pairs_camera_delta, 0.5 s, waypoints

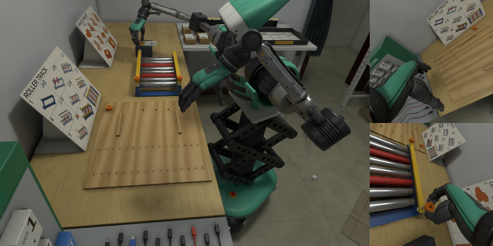R -279 -496 1530, -4 78 63, -52 52 -68, 21, tips 15 27 124, 24 63 125, 7 64 125, -10 43 56, -22 41 51. L 51 -58 735, -4 79 62, 99 -4 11, 96, tips 15 12 123, 21 -106 124, 4 -106 125, -13 -107 122, -28 -104 102. Base. Camera 710, 4 -78 -62

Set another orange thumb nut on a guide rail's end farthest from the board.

R: position x=-1 y=+11 z=+4 rotation rx=+0.0 ry=+0.1 rz=+0.0 grip=-15 thumb thumb_x=+0 thumb_y=+14 thumb_z=-4 index index_x=-1 index_y=-4 index_z=-1 middle middle_x=-1 middle_y=-9 middle_z=-4 ring ring_x=+0 ring_y=+0 ring_z=+0 little little_x=+0 little_y=+0 little_z=+0 | L: position x=+0 y=+0 z=+0 | base forward=+0 left=+0 turn_left=+0.0
